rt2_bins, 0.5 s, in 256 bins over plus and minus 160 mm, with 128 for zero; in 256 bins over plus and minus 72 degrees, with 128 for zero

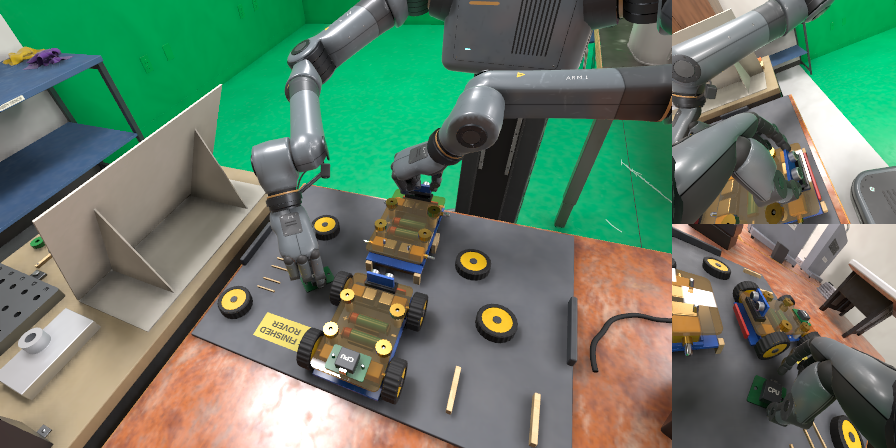R 673 -170 41, 2 3 -100, 70 71 3, 26, tips 17 17 124, 26 75 125, 6 43 75, -13 40 67. L 428 -64 108, -29 -1 -96, -28 96 8, 27, tips 16 -15 123, 26 -73 125, 6 -45 64, -14 -43 57. Camera 992 161 595, -56 -45 -69, -53 84 -12

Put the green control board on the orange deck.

0 128 129 119 128 128 128 215 128 132 128 127 122 128 128 128 128 128 128 128 129 125 124 128 118 128 221 128 128 128 128 128 128 128 128 128 128 128 128
